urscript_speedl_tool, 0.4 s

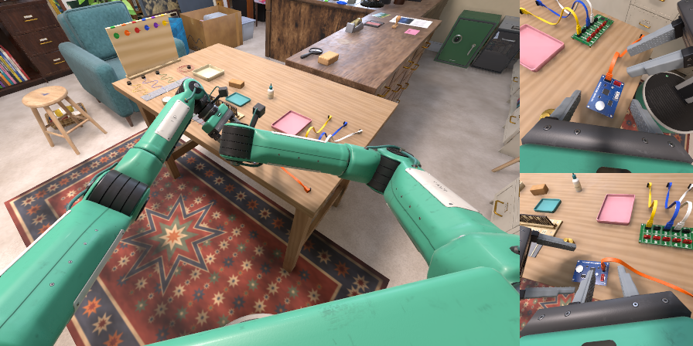R -5 460 509, 22 69 69, 95 0 -31, 41. L -69 486 573, 70 68 -22, -32 2 -95, 89. Camera 541, 0 75 66, 100 0 0

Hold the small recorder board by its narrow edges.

speedl(in_tool([0.000, -0.001, 0.011, -0.03, 0.00, 0.00]), a=5) # right
rq_move(161) # right
speedl(in_tool([-0.001, -0.002, 0.011, -0.03, -0.01, 0.00]), a=5) # left
rq_move(49) # left
